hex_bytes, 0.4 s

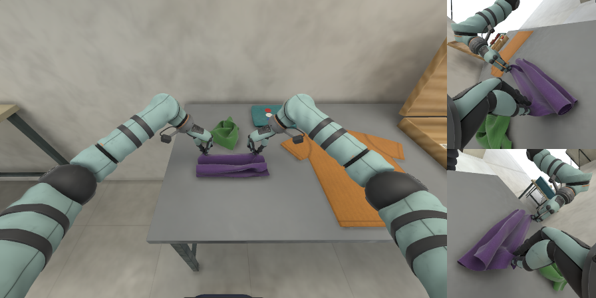R 116 447 410, -1 100 0, -100 -1 3, 0, tips 12 31 105, 17 43 106, 4 40 105. L -68 447 413, 1 100 0, -100 1 -2, 0, tips 12 -36 105, 21 -43 106, 4 -38 105. Base. Head 0 35. Camera 506, 0 73 69, 100 0 0

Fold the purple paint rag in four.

84581B6C281E7FD81DFFF80080080080080080080080080083C8326C07E37FD7FDFFF800800800800800800800800800800800800800800
